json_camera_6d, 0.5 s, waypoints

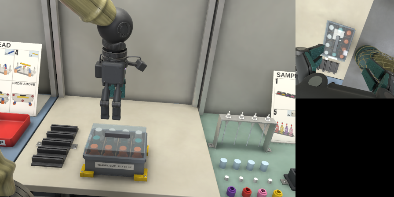R -96 24 785, -7 87 48, -2 48 -88, 111. Camera 639, 7 -88 -47
{"arm": {"position": [-0.096, 0.024, 0.785], "rotation": [0.997, 0.077, 0.014, -0.025, 0.481, -0.876], "gripper": 0.111}}

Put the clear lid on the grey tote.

{"arm": {"position": [-0.098, 0.022, 0.784], "rotation": [0.997, 0.079, 0.014, -0.025, 0.477, -0.879], "gripper": 0.112}}
